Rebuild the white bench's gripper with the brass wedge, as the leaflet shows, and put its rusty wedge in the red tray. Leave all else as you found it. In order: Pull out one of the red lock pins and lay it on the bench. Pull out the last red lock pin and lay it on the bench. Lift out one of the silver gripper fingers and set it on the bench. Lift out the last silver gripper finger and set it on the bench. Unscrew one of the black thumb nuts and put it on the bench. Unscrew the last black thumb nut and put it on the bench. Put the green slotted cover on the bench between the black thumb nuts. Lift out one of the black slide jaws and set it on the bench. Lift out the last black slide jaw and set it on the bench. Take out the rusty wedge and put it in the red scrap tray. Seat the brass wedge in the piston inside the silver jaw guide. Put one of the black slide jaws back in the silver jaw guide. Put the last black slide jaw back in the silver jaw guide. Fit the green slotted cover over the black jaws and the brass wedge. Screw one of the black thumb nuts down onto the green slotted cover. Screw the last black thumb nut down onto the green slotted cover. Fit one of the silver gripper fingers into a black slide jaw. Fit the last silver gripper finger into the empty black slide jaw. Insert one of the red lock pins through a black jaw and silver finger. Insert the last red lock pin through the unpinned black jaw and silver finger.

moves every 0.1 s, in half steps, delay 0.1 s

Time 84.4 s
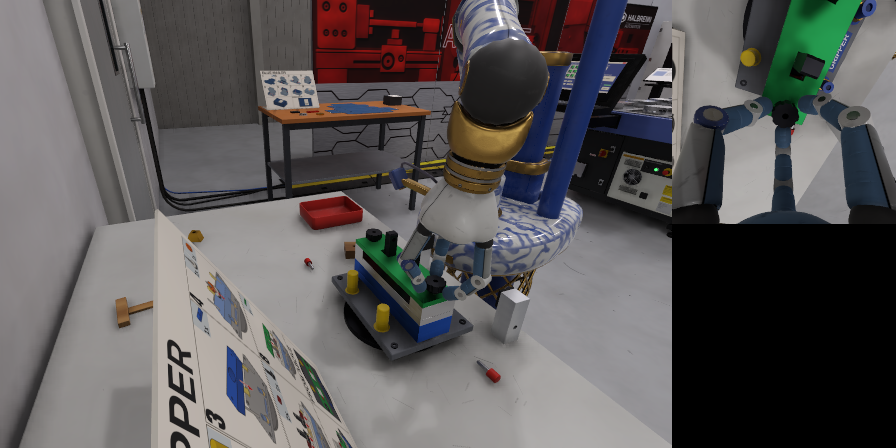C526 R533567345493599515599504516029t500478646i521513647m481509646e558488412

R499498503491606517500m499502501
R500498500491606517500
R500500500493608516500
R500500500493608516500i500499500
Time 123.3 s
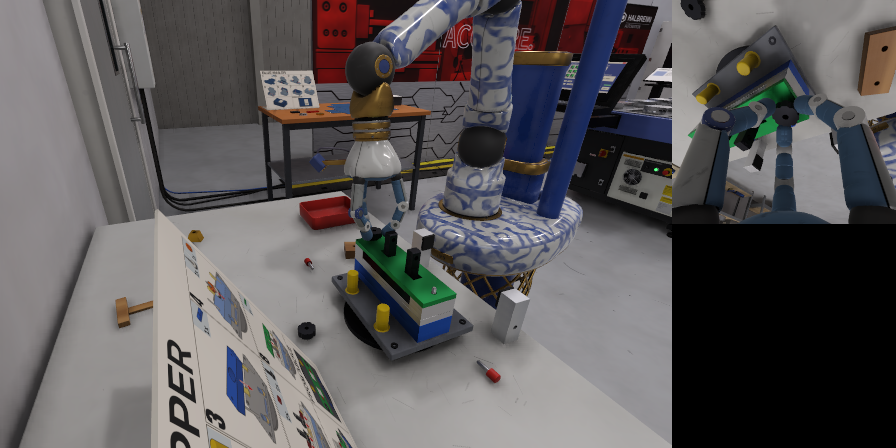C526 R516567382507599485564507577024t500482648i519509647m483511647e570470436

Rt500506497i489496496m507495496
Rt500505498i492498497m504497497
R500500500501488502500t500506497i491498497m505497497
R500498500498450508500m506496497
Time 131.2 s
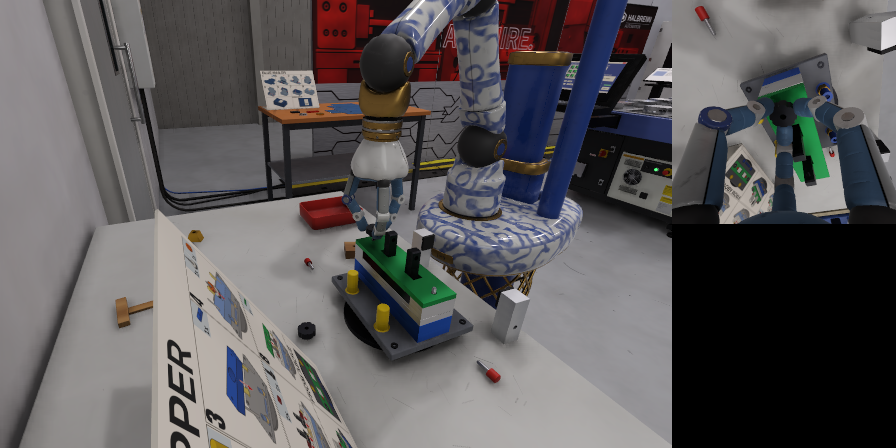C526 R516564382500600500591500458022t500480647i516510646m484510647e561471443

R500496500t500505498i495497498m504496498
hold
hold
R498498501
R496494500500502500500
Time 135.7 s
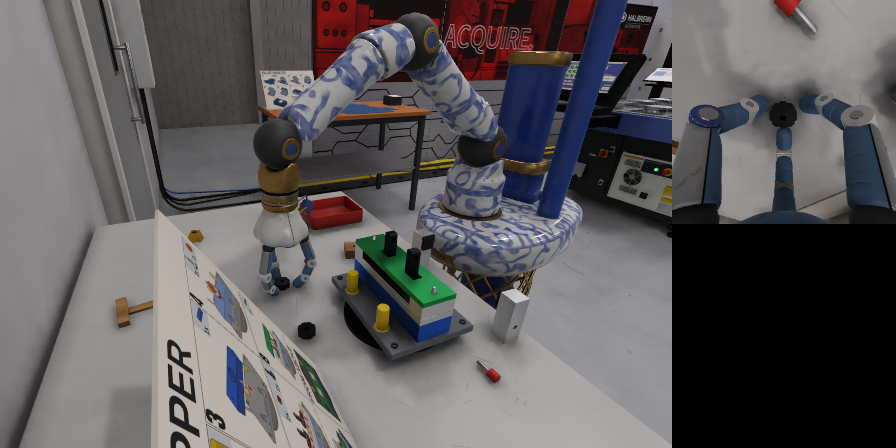C526 R475593381498600501557502418036t500474647i522513647m478513647e533495428

R501476502
R500470500t500498500i502501500m498501500
R507458496500508500500t500492500i507504500m493504500
R515446494500518500500t500487500i511507500m488507500
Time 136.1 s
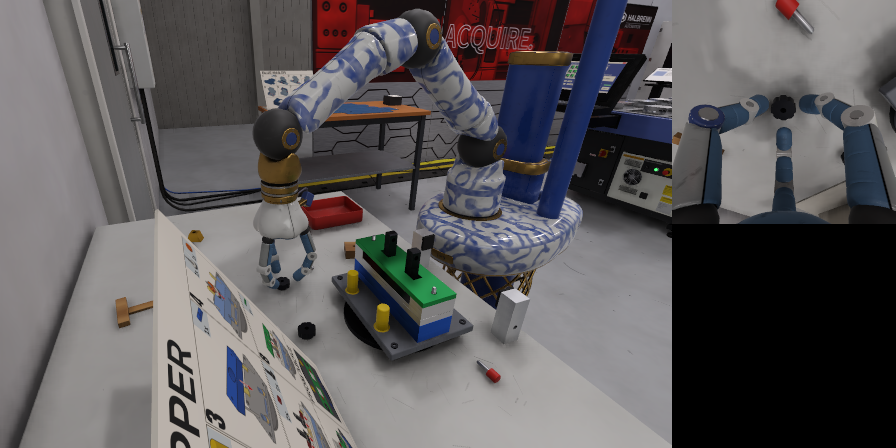C526 R475589381497600501557502418037t500474647i523513647m477513647e534493429

R526440489500526500500t500484500i515509500m485508500
R531438486499534498500t500483500i516509500m484509500
R535438484501538497500t500487500i512507500m488507500
R536438486502538499500
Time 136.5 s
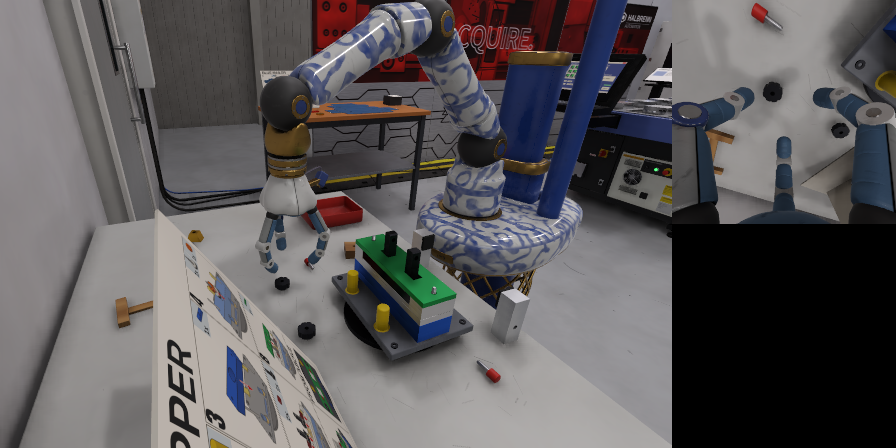C526 R481575379498600501538501407077t500453647i540523647m460523647e541487430

R536442486500538500500
R536444486499536498500
R535450484499536498500
R535456484499538498500
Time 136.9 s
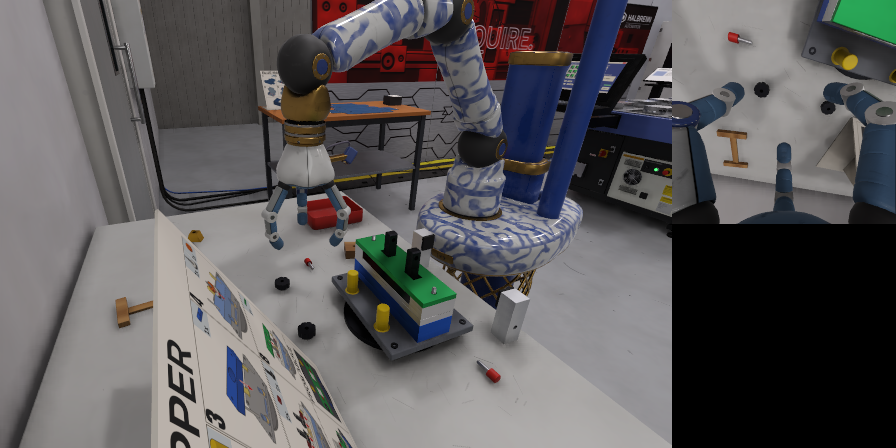C526 R488564377498600501515501401087t500449647i544526647m456526647e547483430

R535462484500538500500
R534468487502538499500
R535474484499536498500
R535480484499536498500
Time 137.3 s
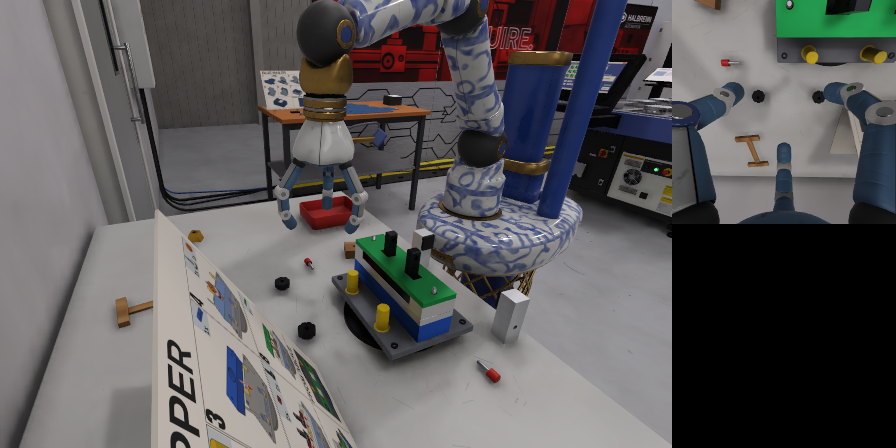C526 R496555373499600501483501401087t500449647i544526647m455526647e553479430

R534486487500538500500
R533492485500538500500
R533496485500536500500
R534500487499536498500
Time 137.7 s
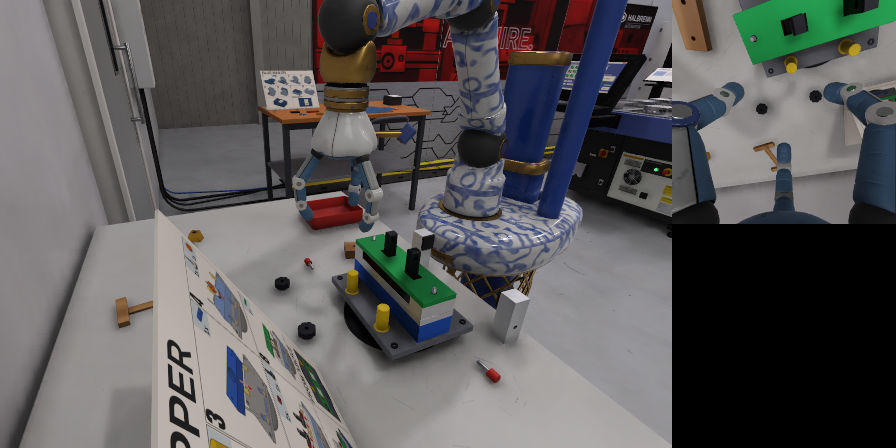C526 R503553370499600501460501408087t500449647i544526647m455526647e557478429

R536504486499536498500
R535504484500536500500
R536508486500538500500
R536512486498538501500
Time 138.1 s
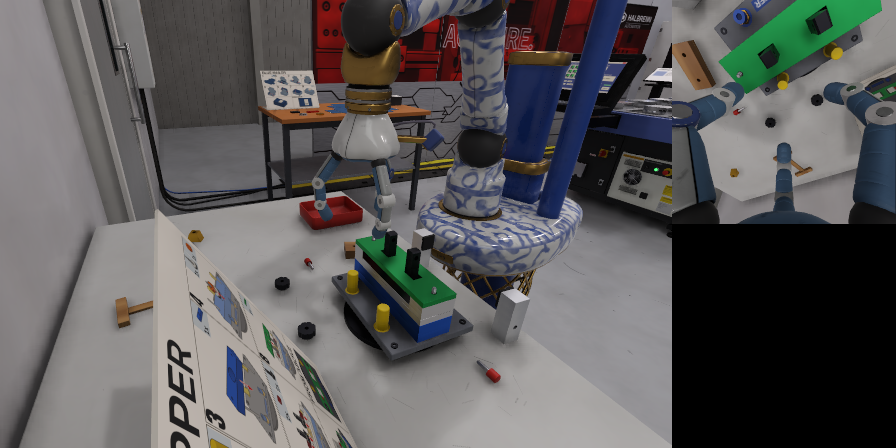C526 R510553367500600501437501422087t500449647i544526647m455526647e561476429

R534518487498536501500
R531524486499536498500
R531530486499534498500
R531532486500532500500
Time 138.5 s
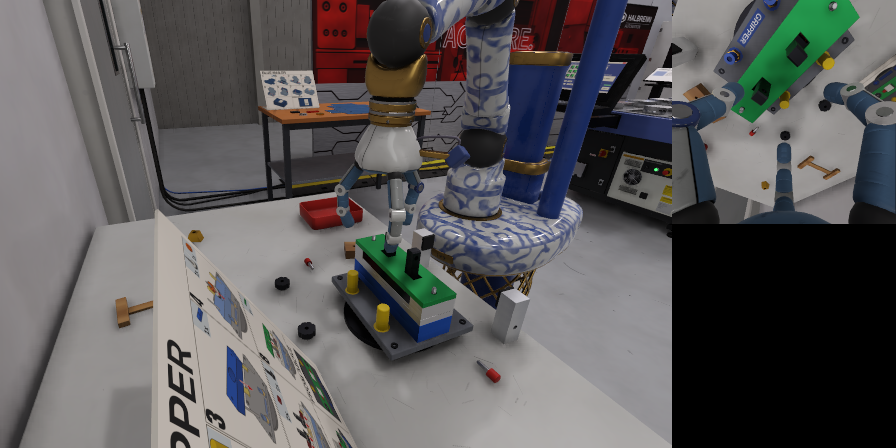C526 R517557365500600500418500442087t500449647i544526647m455526647e564476428

R523534491500522500500
R514534496500512500500
R504522500498506501500
hold
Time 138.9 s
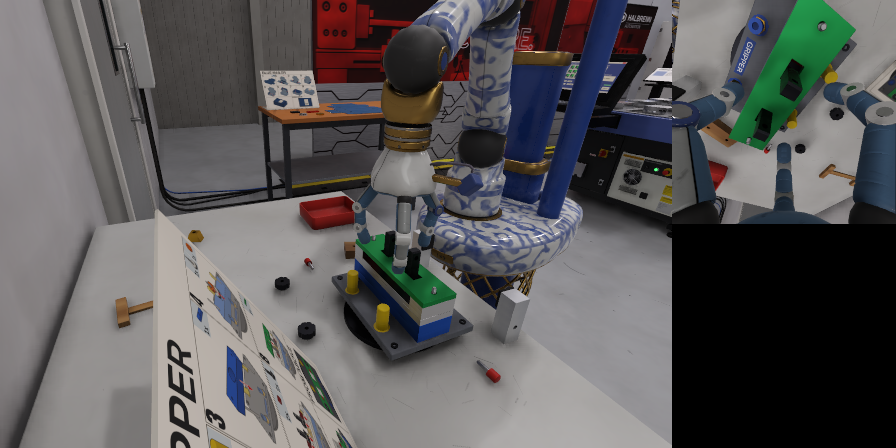C526 R522565363500600501409500458087t500449647i544526647m455526647e566476426

hold
hold
R499504498
R496510498
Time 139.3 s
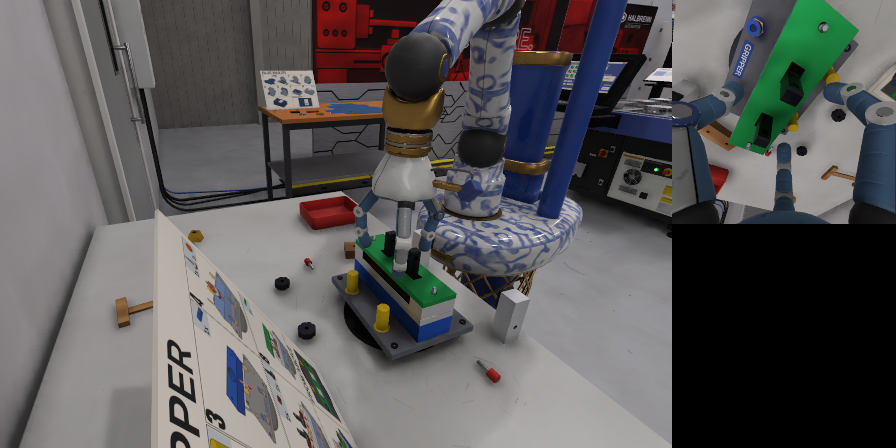C526 R522565363500600500409500458087t500449647i544526647m455526647e566476426

R496518498
R497524499
R500524500
R500520500
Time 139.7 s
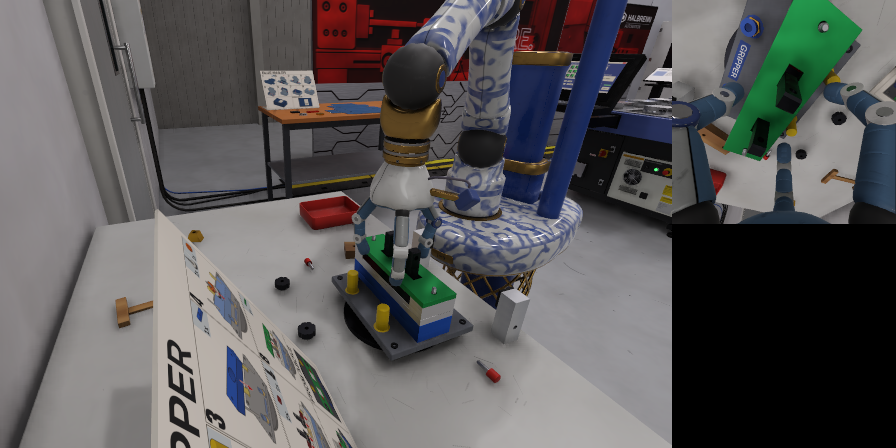C526 R522569362500600500409500458087t500449647i544526647m455526647e565477424

R500512500
hold
hold
Rt500502500i498499500m502499500
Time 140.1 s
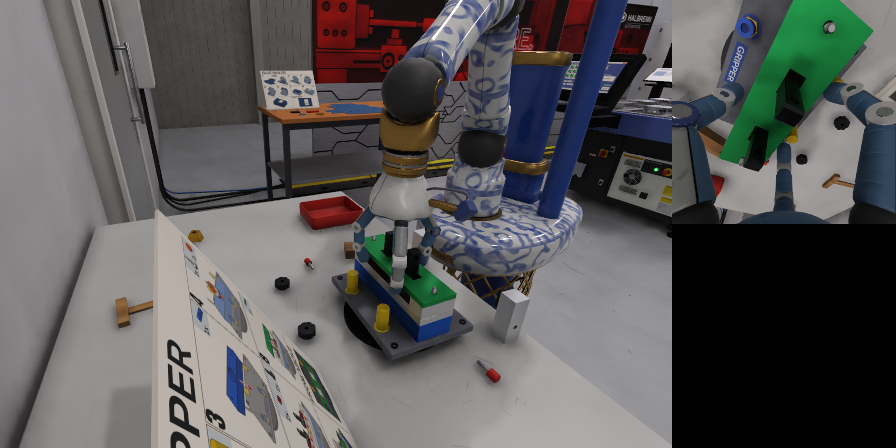C526 R522572362500600500409500458087t500449647i544526647m455526647e565478424

Rt500508500i493496500m507496500
Rt500512500i490494500m510494500
Rt500507500i494496500m506496500
Rt500502499i498498499m502499499
Rt500506498i495496498m505496498
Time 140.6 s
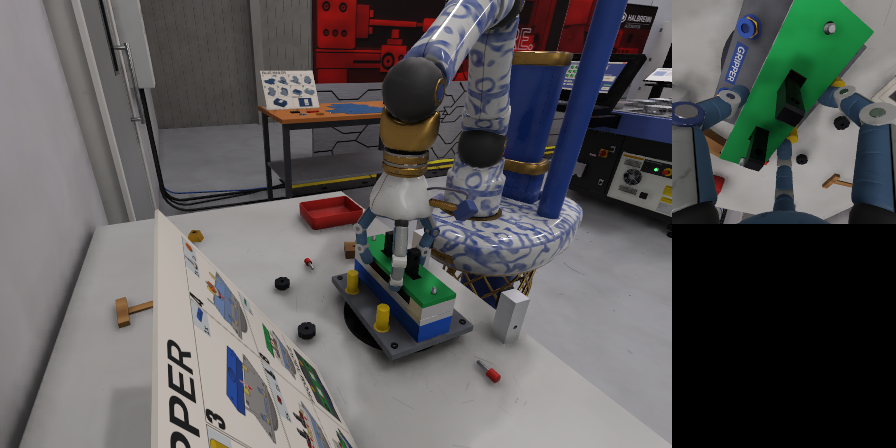C526 R522572362500600500409500458072t500454647i536522646m464522646e565478424

Rm504496499
Rt500510499i493494499m506495499
Rt500510499i495494500
Rt500509499m504494499
Ri497494499
R500496500
R501488502
R501480502i498493499m502494499
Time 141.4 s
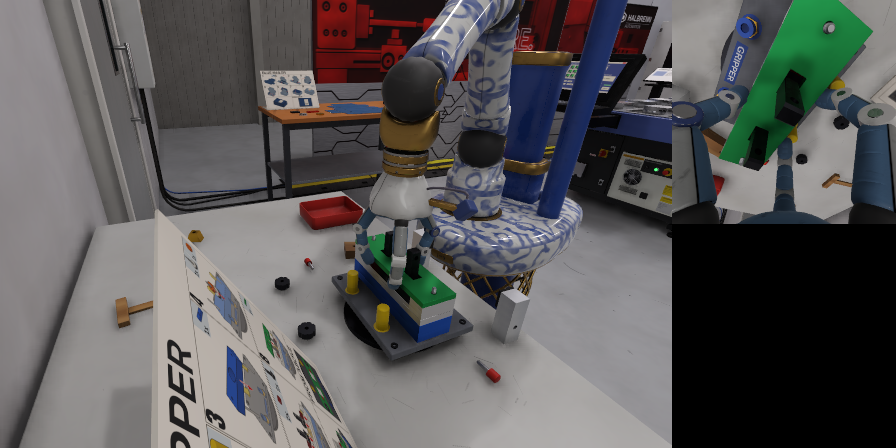C526 R522571362499600500409499458069t500454647i535522646m465522646e565477424

R500484500
R500492500
hold
hold
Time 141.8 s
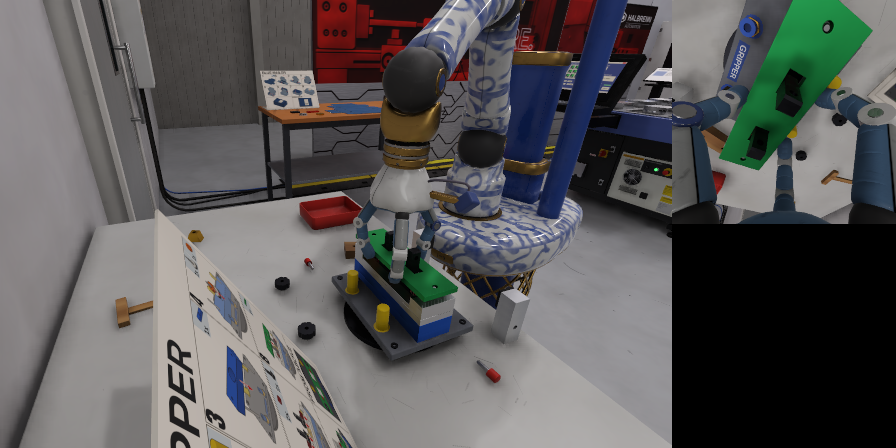C526 R522569362499600500409499458069t500454647i535521646m465521646e565477425

R500486500m501493500
R500474500
R500464500
R500462500
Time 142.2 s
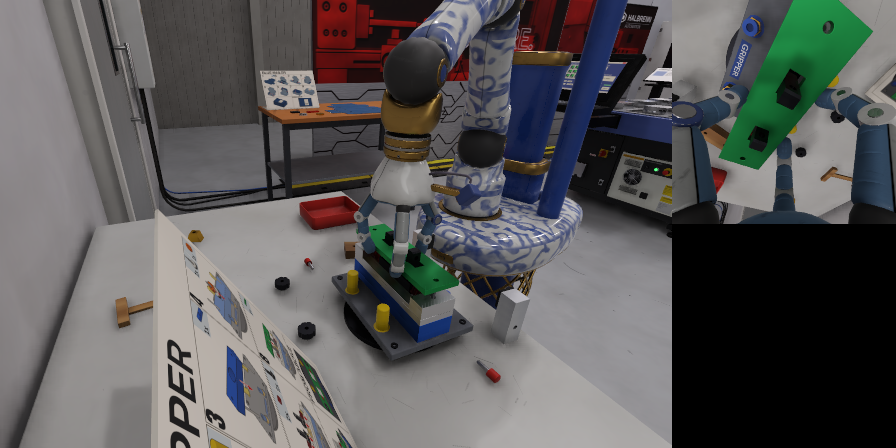C526 R522566362499600500409499458070t500454647i535521646m464521647e566477425

R500460500
R496460500
R478464501
R454470504i499493500
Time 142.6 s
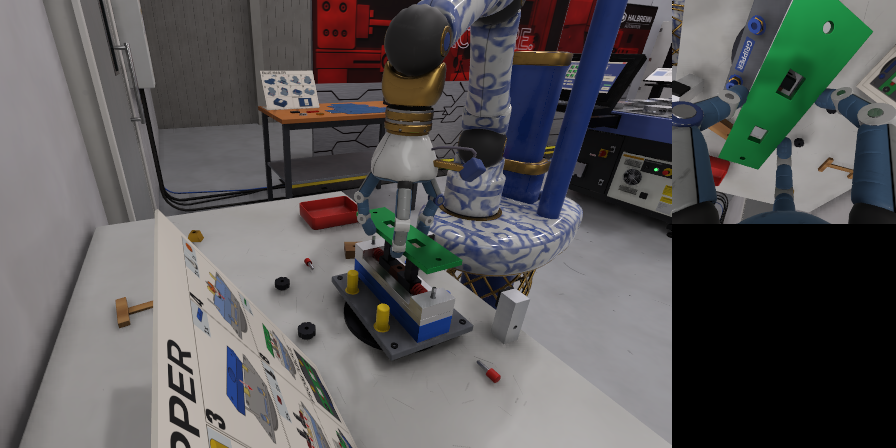C526 R521558362499600500409499458070t500454647i535521646m464521647e566475427

R424482505
R405496507
R397514506
R400528507
